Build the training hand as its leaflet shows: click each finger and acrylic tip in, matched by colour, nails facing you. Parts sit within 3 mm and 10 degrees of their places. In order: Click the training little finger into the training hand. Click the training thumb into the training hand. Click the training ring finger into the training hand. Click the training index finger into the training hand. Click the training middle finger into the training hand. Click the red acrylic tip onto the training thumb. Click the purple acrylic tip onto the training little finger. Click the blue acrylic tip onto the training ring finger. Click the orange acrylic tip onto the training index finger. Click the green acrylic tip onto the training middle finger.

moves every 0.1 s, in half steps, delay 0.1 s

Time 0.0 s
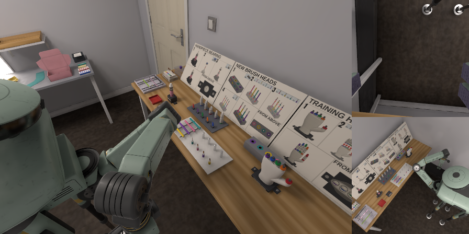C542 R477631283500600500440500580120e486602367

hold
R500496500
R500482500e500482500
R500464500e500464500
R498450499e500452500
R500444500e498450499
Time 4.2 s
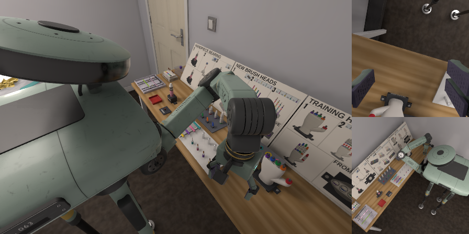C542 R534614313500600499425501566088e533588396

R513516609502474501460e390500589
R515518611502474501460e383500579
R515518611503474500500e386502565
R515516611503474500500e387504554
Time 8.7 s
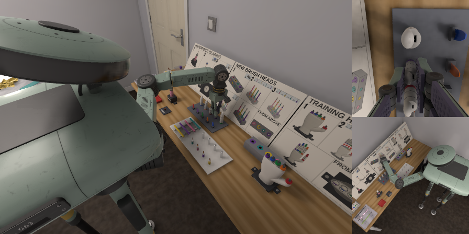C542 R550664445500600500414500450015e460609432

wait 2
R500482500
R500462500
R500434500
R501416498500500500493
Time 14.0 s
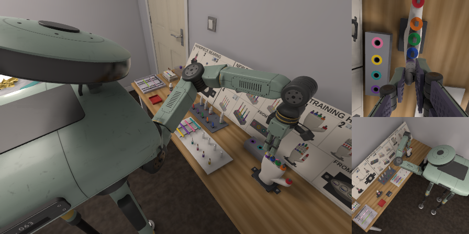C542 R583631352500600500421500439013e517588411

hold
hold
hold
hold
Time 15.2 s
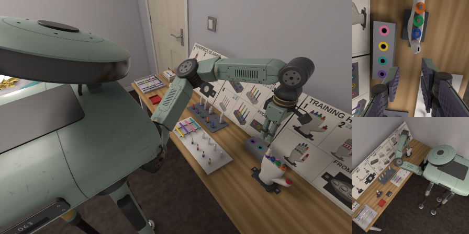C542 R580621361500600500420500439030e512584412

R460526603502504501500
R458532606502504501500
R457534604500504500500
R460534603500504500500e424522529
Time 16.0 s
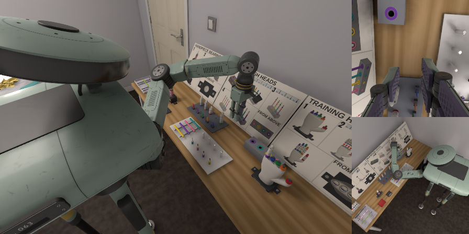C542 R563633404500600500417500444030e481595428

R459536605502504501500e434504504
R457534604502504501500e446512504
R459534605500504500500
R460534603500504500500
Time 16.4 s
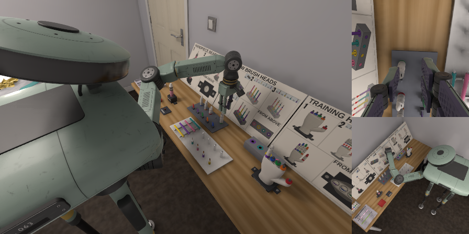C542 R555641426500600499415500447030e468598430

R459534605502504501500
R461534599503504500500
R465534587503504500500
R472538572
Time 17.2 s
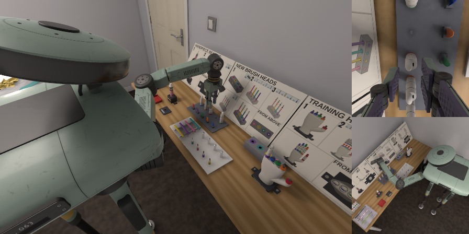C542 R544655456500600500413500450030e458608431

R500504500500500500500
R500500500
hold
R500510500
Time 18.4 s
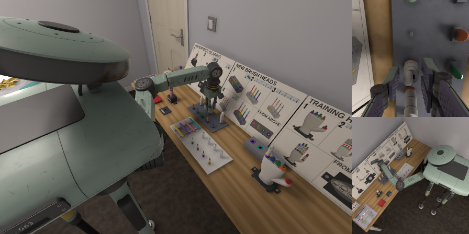C542 R544665456500600500413500450030e457613432

hold
hold
hold
hold
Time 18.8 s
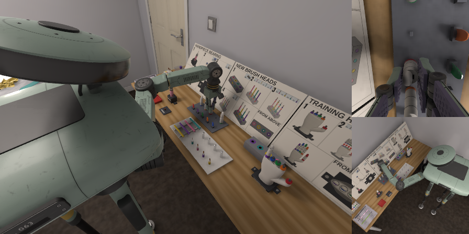C542 R544665456500600500413500450019e457613432

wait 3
R500480500
R500458497
R503430490
R506418477500500500490
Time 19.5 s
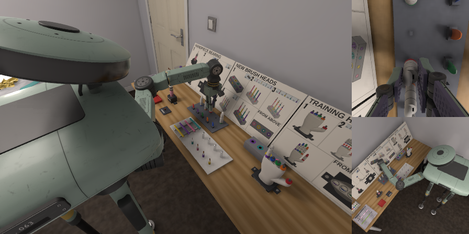C542 R544660455500600500413500450019e457611432

R511422447500500500490
R517440417500500500490
R523464396
R525478390
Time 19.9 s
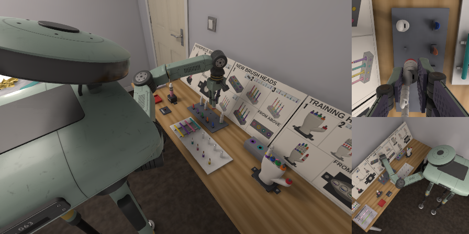C542 R546645443500600501413501450019e458603430

R526486386
R526486386
R527486381
R524486384
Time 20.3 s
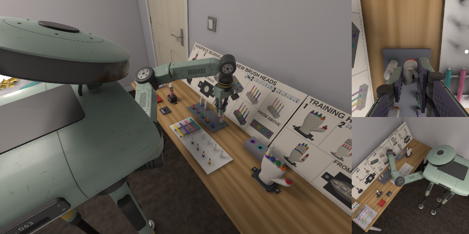C542 R551642419500600501413501450019e462598430

R524488384
R525488387
R527486384
R527486384497498500500
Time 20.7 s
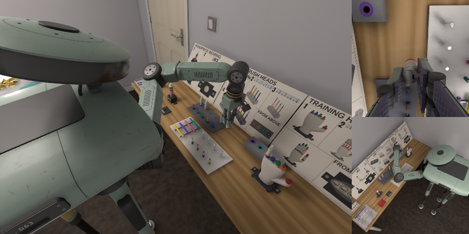C542 R556639395500600501413500450019e471593428

R525486387
R525486387e574478479
R527486384e592500480
R527488387e594500474
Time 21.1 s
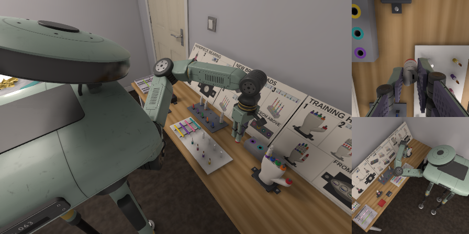C542 R561636372500600500414500449019e486587424

R533490386e596492461
R538490390e604506457
R545494393e606508448
R552498394e599496438
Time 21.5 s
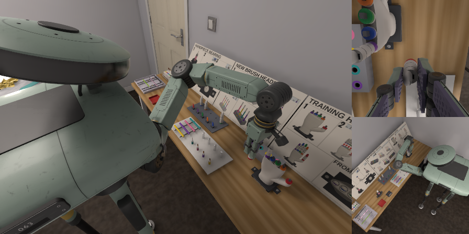C542 R568634348499600500414499449019e506587417

R556500399e587484428
R558498406e588506429
R565500436500500497500e577528443
R573504465e560530456
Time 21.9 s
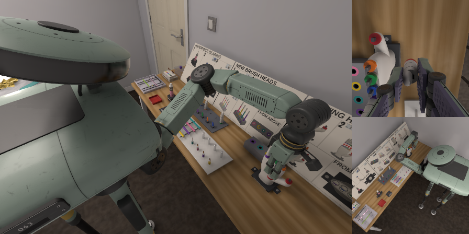C542 R579634328499600500414499450019e526586403

R574506499
R564504522
R549502528
R533504523
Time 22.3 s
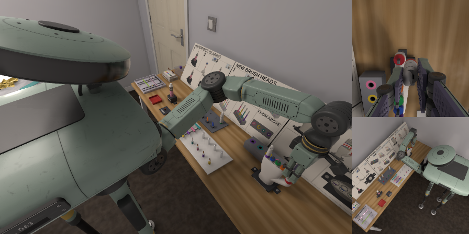C542 R593634328499600500414499449019e535591395

R517502514
hold
hold
R500500500
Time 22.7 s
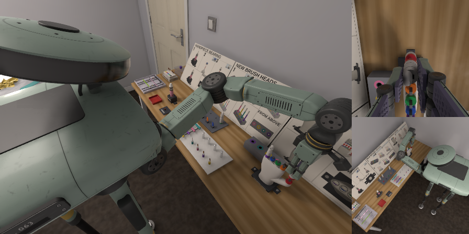C542 R596635330500600500414500449019e536592395

R500502500
R500510500
R500518500
R500520500
R500518500
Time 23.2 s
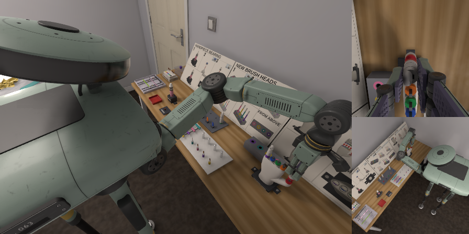C542 R596637330500600500414500449019e536592395

R500516500
R500518500
R500518500
R500518500
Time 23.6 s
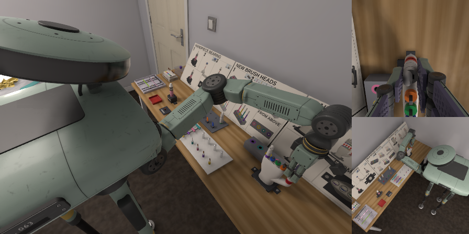C542 R596640330500600500414500449019e536594396

R500518500
R500520500
hold
hold
R502506501
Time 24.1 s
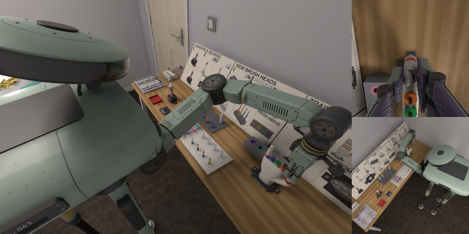C542 R596641330501600500414501449019e536594396

R502496501
R500494500
hold
hold
R500494500500500500511
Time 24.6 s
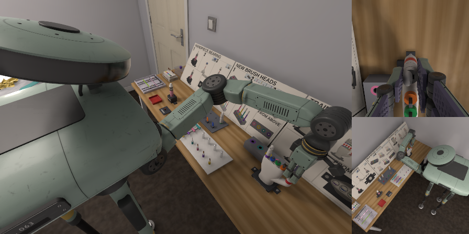C542 R596641330500600500414500450019e536594396

hold
hold
hold
R500492500
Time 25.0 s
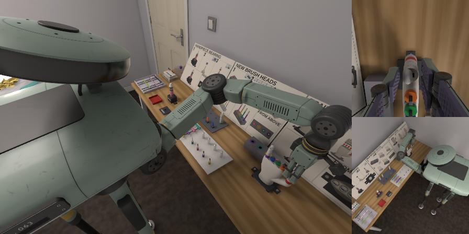C542 R596640330500600500414500449030e536594396

R500472500
R496456499
R487452500
R466464499
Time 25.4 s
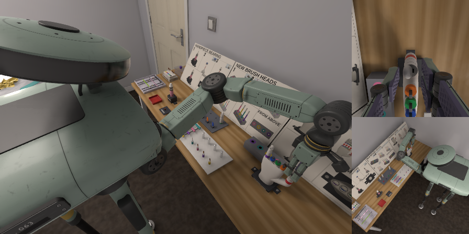C542 R596635330500600500414500450030e536592395

R438480498
R420494511
R416500539
R421502565
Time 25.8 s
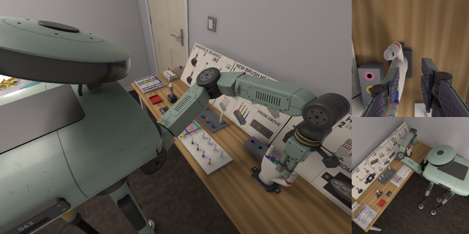C542 R585630331501600500414501450030e530588400

R428502583
R435502594
R442504600
R450508606
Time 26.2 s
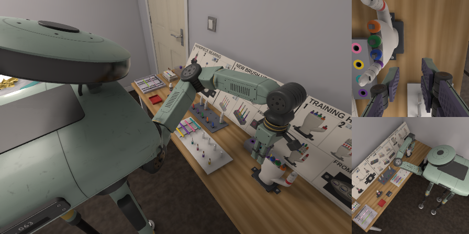C542 R570630346501600500414501450030e514590414

R457512611e403520549
R461512612e399506538
R465512613e403508531
R467514611e401496519
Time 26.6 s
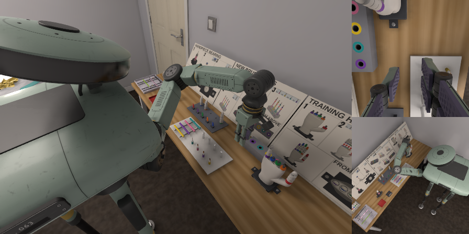C542 R561632369501600500414501450030e494594425

R469516611e411500514
R468512612e419512513
R471512609e427508506
R471514609e427496499
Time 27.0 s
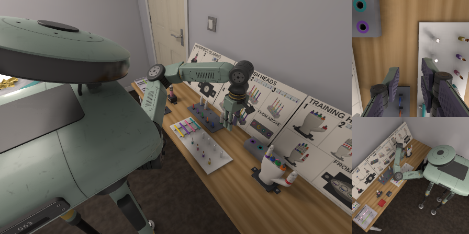C542 R554635392500600500414500450030e475596429

R469512611e436502498
R468514612
R471514609e455502496
R469514611502502501500e456488491
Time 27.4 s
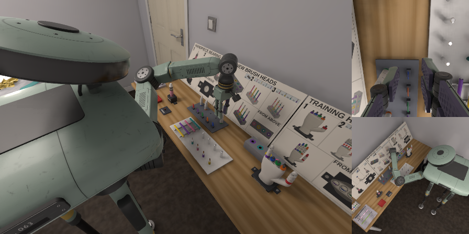C542 R548638414500600499414500450030e461598429

R469512611e465494493
R469514611
R470514613
R469512611
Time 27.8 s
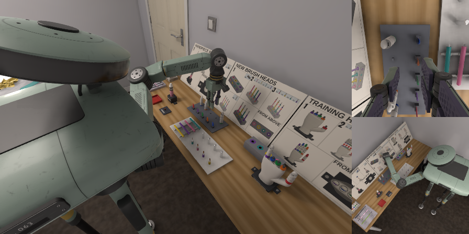C542 R542641438500600500413500450030e454598428

R471512609
R472514607
R472516605
R476518593
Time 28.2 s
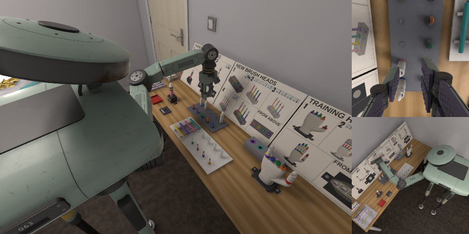C542 R536643460500600499413500450030e453601429

R481522574
R489526547
R497530523
R501524506
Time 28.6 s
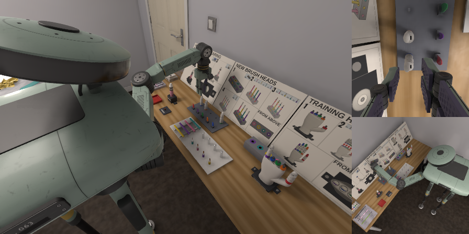C542 R531648476500600499413500450030e455604430

R503512500
hold
hold
hold
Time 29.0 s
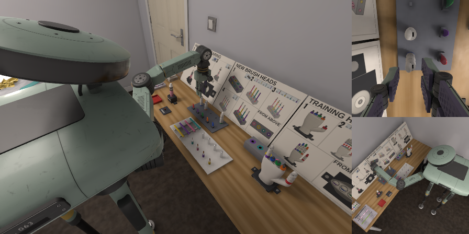C542 R531651477500600500413500450030e455605431

R499520502
R499542502
R499550502
R500540500
R500522500
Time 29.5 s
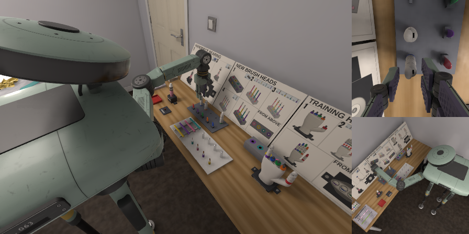C542 R531657477500600500413500450030e454609431

hold
hold
R500500500500498500485
hold
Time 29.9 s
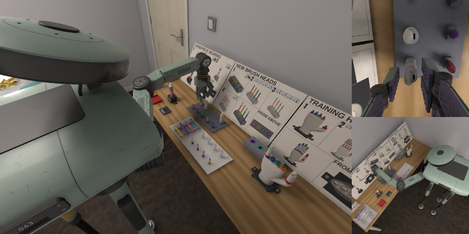C542 R531660477500600500413500450030e454610431

hold
hold
hold
hold
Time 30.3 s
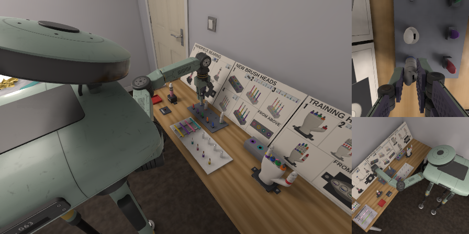C542 R531660477500600500414500450016e454610431

R500482500
R500460500
R501434498
R502416494500500500492
